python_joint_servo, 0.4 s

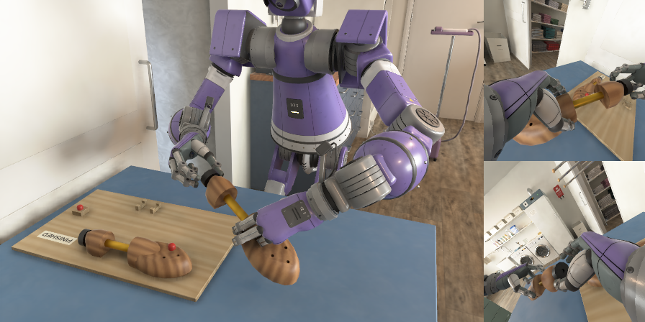R joints 46 25 -32 118 17 -45 92, 554 -1 196, 35 87 -36, 94 -34 7, 47, tips 15 15 124, 24 77 126, 6 77 125, -10 42 59. L joints 84 37 -50 61 108 -65 -5, 609 140 141, -32 -64 -69, -90 43 3, 55, tips 13 -11 124, 24 -80 125, 6 -83 126, -10 -43 55. Torso joints 441. Base. Camera 1166 415 559, -80 -43 -41, -47 88 -1
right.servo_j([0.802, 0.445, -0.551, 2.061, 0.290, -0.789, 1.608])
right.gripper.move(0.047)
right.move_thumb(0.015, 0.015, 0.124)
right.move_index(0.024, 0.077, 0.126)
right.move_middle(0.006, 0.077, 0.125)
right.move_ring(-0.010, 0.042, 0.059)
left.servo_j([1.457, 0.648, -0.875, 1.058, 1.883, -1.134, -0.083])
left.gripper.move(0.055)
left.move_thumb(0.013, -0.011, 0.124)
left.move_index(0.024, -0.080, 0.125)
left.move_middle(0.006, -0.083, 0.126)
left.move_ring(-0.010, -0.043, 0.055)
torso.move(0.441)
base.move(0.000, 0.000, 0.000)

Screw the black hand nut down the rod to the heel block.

right.servo_j([0.809, 0.530, -0.611, 1.998, 0.285, -0.498, 1.455])
right.gripper.move(0.056)
right.move_thumb(0.015, 0.011, 0.124)
right.move_index(0.024, 0.083, 0.126)
right.move_middle(0.006, 0.082, 0.125)
right.move_ring(-0.010, 0.041, 0.066)
left.servo_j([1.458, 0.648, -0.874, 1.057, 1.886, -1.137, -0.084])
left.gripper.move(0.041)
left.move_thumb(0.021, -0.067, 0.102)
left.move_index(0.020, -0.048, 0.117)
left.move_middle(0.006, -0.055, 0.117)
